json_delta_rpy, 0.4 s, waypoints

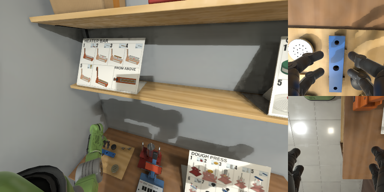R 219 -582 233, 0 0 -100, 100 3 0, 126, tips 18 -74 147, 18 74 147, -18 74 147, -18 -74 147. L 473 514 57, 0 0 -100, 100 1 0, 44, tips 19 29 147, 18 -31 146, -18 -31 147, -18 31 147. Base. Camera 118 29 868, 83 28 -49, 32 -95 0

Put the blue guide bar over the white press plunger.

{"right": {"position": {"x": 0.2, "y": 0.0, "z": 0.3}, "rotation": {"roll": 0.0, "pitch": 0.2, "yaw": 0.0}, "index": {"index_x": 0.0, "index_y": -0.1, "index_z": 0.0}, "middle": {"middle_x": 0.0, "middle_y": -0.1, "middle_z": 0.0}}, "left": {"position": {"x": 0.0, "y": 0.0, "z": -26.0}, "rotation": {"roll": 0.1, "pitch": -0.3, "yaw": -0.3}, "grip": 0.13, "thumb": {"thumb_x": 0.0, "thumb_y": -9.3, "thumb_z": 0.0}, "index": {"index_x": 0.0, "index_y": 10.5, "index_z": 0.0}, "middle": {"middle_x": 0.0, "middle_y": 10.8, "middle_z": 0.0}, "ring": {"ring_x": 0.0, "ring_y": -10.5, "ring_z": 0.0}}, "base": {"forward": -0.4, "left": 0.0, "turn_left": 0.0}}
